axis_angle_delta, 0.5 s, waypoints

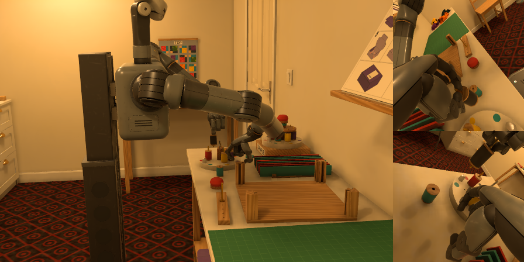R 433 160 51, -1 -1 -100, -64 77 0, 29, tips 17 15 108, 27 78 109, 6 43 75, -13 40 66. L 336 217 160, 1 -11 -99, -7 99 -11, 0, tips 17 -36 107, 24 -52 108, 6 -44 64, -13 -42 57. Base. Camera 72 -1464 560, 11 97 -22, 99 -12 -2

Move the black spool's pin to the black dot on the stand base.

right position: 0.0 -0.1 0.0; rotation: 0.53 -0.83 0.14 0.4; gripper: 2.9; thumb: 0.0 -0.1 0.0; index: 0.0 0.0 0.0; middle: 0.0 0.0 0.0; ring: 0.0 0.0 -0.1
left position: 1.1 12.1 -4.0; rotation: 0.02 0.00 1.00 16.0; thumb: 0.1 -0.5 -0.3; index: 0.0 0.4 -0.3; middle: 0.0 0.0 0.0; ring: 0.0 0.1 0.0
base: 0.0 0.0 0.0
